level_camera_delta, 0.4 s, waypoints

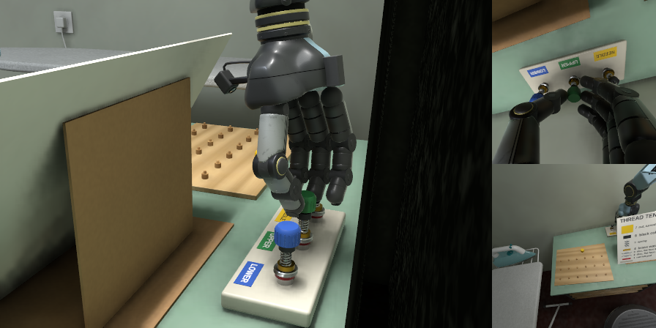R 73 219 523, 17 98 -12, 60 -1 80, 23, tips 0 -24 175, 30 19 177, 0 22 178, -30 19 177. Camera 1077, 1 34 94, 100 -2 0

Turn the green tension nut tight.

R501500502499550500485t500506498i500500500m500495498r500500500
